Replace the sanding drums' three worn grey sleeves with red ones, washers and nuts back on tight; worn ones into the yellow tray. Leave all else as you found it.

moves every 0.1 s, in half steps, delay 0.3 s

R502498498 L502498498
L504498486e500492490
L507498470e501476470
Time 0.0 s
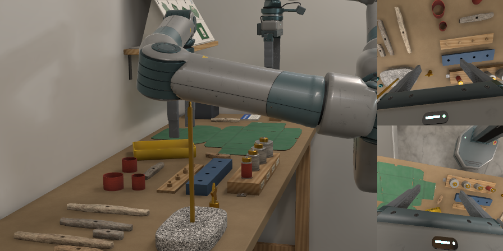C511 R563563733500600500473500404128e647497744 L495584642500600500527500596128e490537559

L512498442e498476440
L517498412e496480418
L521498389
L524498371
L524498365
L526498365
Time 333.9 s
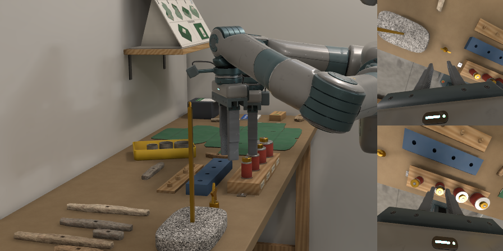C511 R542606673500600500500500600035e549542758 L523594611500600500475500597046e570551545

R504498500500352500500
R504498502500390500500
R504498500500434500500
R502498502
hold
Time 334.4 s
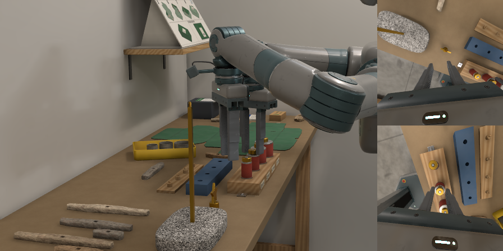C511 R542607673500600500416500554035e548546757 L523594611500600500475500597046e570551545

hold
hold
R502498500500500500465
hold
hold
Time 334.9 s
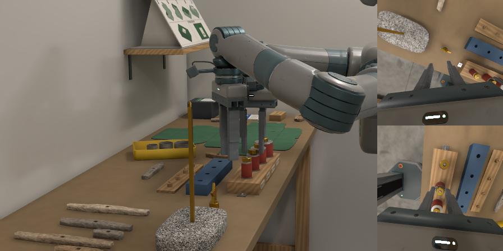C511 R542607673500600500404500528035e548547757 L523594611500600500475500597046e570551545

hold
R502498502500508502500
R502498502500544502500
R502498502500588502500
R502500502500624500500
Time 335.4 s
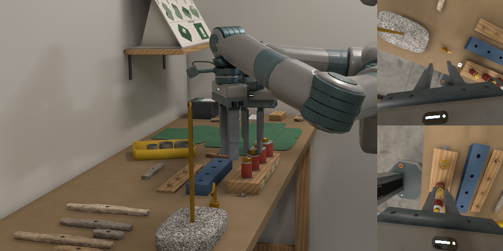C511 R542606673501600500404500528025e548547757 L523594611500600500475500597046e570551545

R502500502500642500500e502482502
R502500502500648500500
R502498502500650502500
R502498502500652502500
R502498502500654502500
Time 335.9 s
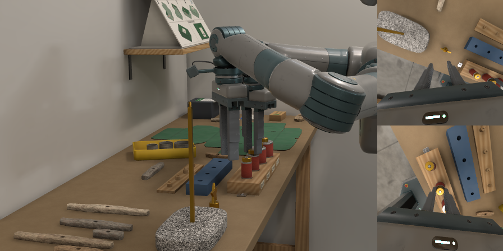C511 R542607673501600500446500584025e548545757 L523594611500600500475500597046e570551545

R502498502500654500500e504476500
R502500502500654500500
R502500502500652500500
R502500502502652500500
R502500502502652500500
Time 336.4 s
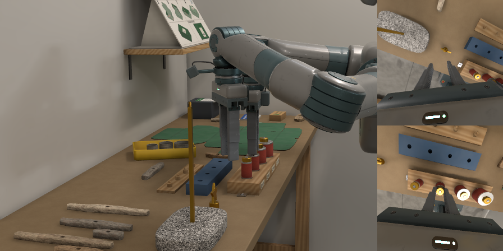C511 R542607673500600500532500595025e549542758 L523594611500600500475500597046e570551545

R502500502502654500500e506470494
R502500502500654500500
R502498502500654500500
R502498504500652500500
R502498504500652500500e508464492
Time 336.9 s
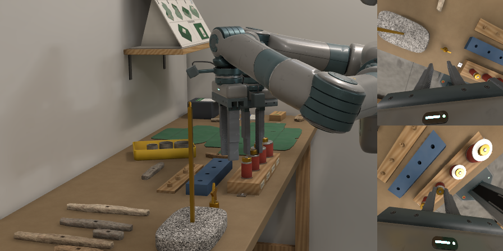C511 R542607673500600500599500514025e550536757 L523594611500600500475500597046e570551545

R502498502500652500500
R502500502502654500500
R504500502502654500500e512458488
R504500502500654500500
R504500502500652500500
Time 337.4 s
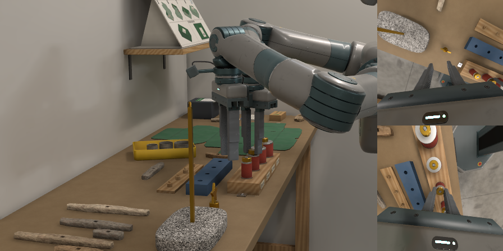C511 R542607673500600500566500425025e552529757 L523594611500600500475500597046e570551545

R504500502500652500500
R504498502500652500500e516456484
R504498502500654500500
R504498502500654500500
R504498502500646500500e521452479
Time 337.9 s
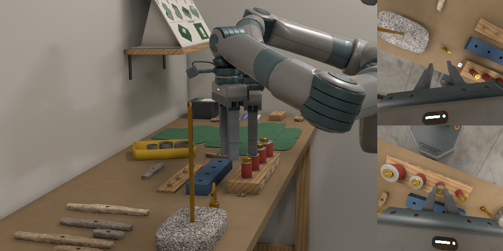C511 R542607673500600500472500404025e554521755 L523594611500600500475500597046e570551545

R502498502500614500500
R502498502500576500510
hold
R502498502
hold
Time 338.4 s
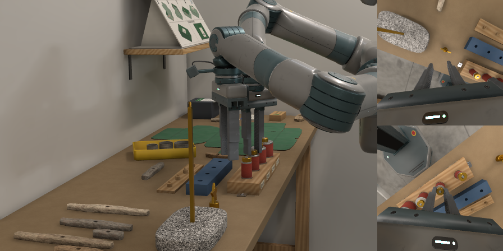C511 R542607673500600500409500458035e558512752 L523594611500600500475500597046e570551545

R502498500500494500500
R502498500500458500500
R502498500500414500500
R502498502500378500500e480544513
R502498502500360500500
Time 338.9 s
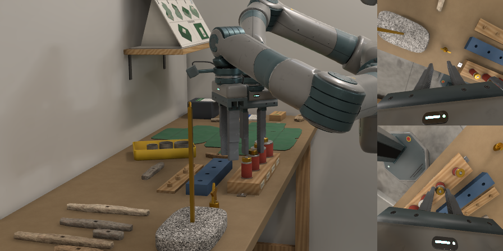C511 R542607673500600500408500461035e558512752 L523594611500600500475500597046e570551545

R502498502500354500500
R504498500500352500500e482550511
R504500500500350500500
R504500500500350500500
R502498502500350500500e486544506
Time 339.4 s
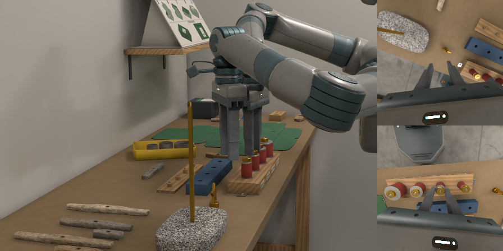C511 R542607673500600500469500405035e554521755 L523594611500600500475500597046e570551545

R502498502500350500500
R502498502500350500500
R502500502500350500500e490538502
R502498500500350500500
R502498500500350500500
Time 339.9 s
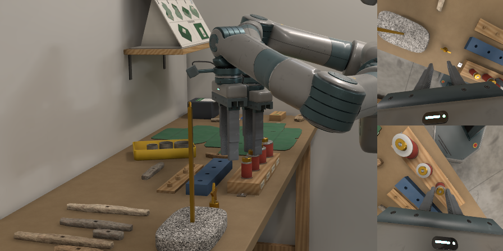C511 R542607673500600500562500422035e552529757 L523594611500600500475500597046e570551545

R502498500500350502500
R502498502500350502500e494528500
R502498502500350502500
R502498502500350500500
R502498502500350500500
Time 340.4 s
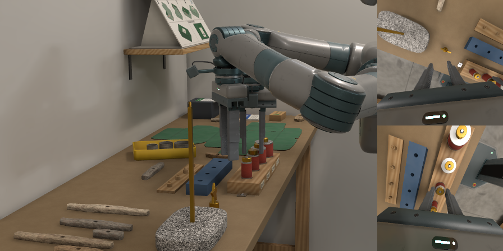C511 R542607673500600500600500508035e550536757 L523594611500600500475500597046e570551545

R502500500500350500500e494530496
R504500500500350500500
R502498500500350500500
R504498502500350500500e496524496
R502498502500350500500
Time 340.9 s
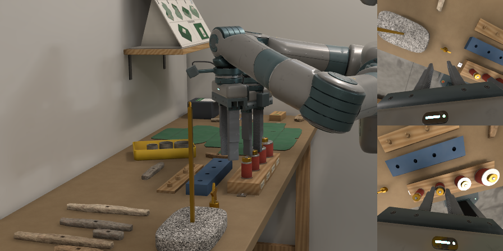C511 R542607673500600500549500587035e549541758 L523594611500600500475500597046e570551545

R502498502500350502500
R502498502500356500500e498516498
R504498500500392500500
hold
hold
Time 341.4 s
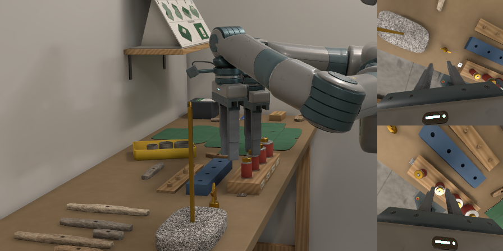C511 R542607673500600500455500589035e548545757 L523594611500600500475500597046e570551545

R502498502
hold
hold
R502498502500500500465
hold
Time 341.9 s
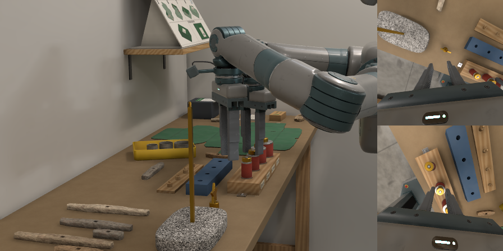C511 R542607673500600500432500573035e548546757 L523594611500600500475500597046e570551545

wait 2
R502498502500506500500
R502498502500544500500
R502498502500586502500
R502498502500622502500
R502498502500640502500e502484500
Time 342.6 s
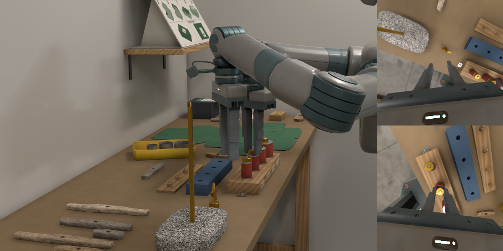C511 R542607673500600500433500574024e548546757 L523594611500600500475500597046e570551545

R502498502500646500500
R502498502500648500500e504474500
R502498502500650500500
R502498502500650502500
R502498502500650502500
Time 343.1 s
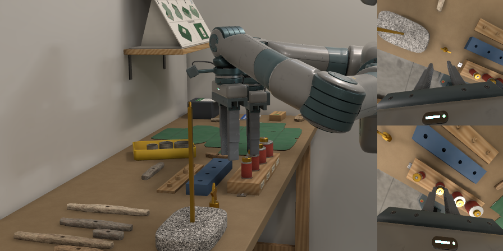C511 R542607673500600500505500600024e549543758 L523594611500600500475500597046e570551545

R502498502502650500500e504474496
R502498502500650500500
R502498502500652500500
R502498502502652500500e506470494
R502498502502650500500
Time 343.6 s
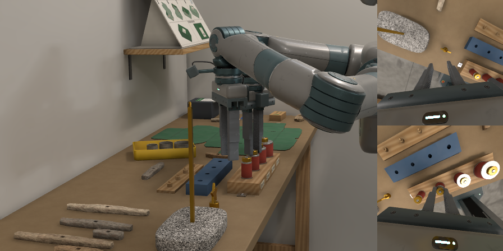C511 R542607673500600500586500551024e549538758 L523594611500600500475500597046e570551545

R502498502502650500500
R502498502502650500500e508466490
R502498502500650500500
R502498502500650500500
R502498502500650500500e512460490
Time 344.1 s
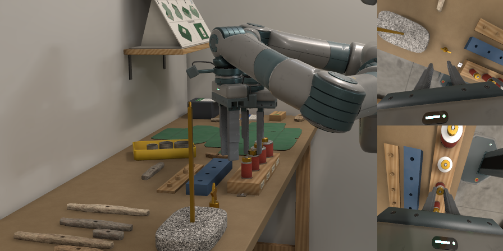C511 R542607673500600500590500457024e551532757 L523594611500600500475500597046e570551545

R502498502502652500500
R504498502500652500500
R502498502500654500500
R502498502500654500500e516454486
R502498502500652500500
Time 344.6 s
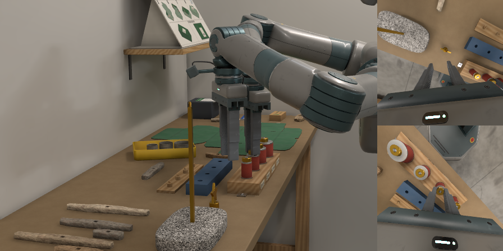C511 R542607673500600500525500403024e552526756 L523594611500600500475500597046e570551545

R502498502500652500500
R502498502500646500500
R502498502500610500500
hold
hold
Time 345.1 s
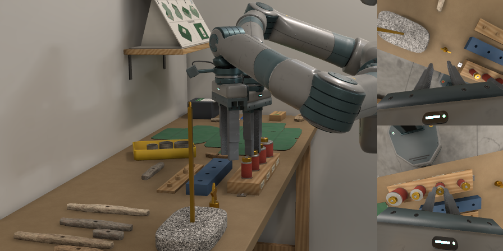C511 R542607673500600500433500426026e556518754 L523594611500600500475500597046e570551545

hold
hold
hold
R502496502500502500512
hold
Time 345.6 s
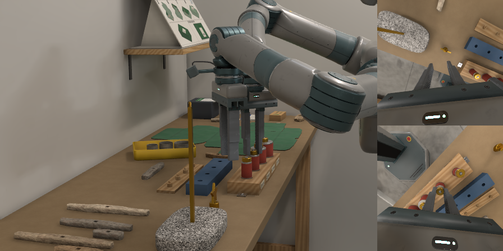C511 R542607673500600500406500465025e557514753 L523594611500600500475500597046e570551545

hold
R504498500
hold
hold
hold
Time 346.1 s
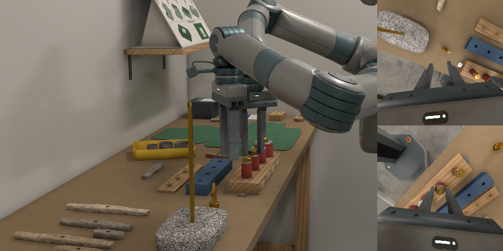C511 R542607673500600500406500465037e557514753 L523594611500600500475500597046e570551545

hold
hold
hold
R502482502e506486496
R502462502500500500503e510478498
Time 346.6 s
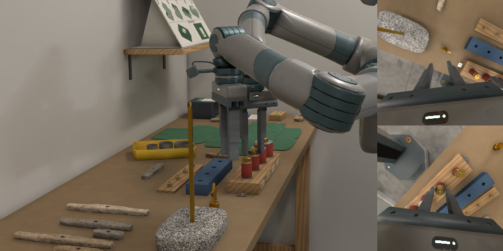C511 R542607673500600500406500466037e557514753 L523594611500600500475500597046e570551545

R502430504
R506406508500498502525
R511394528500496502500
R518396555500492500533
R528412581500488500500
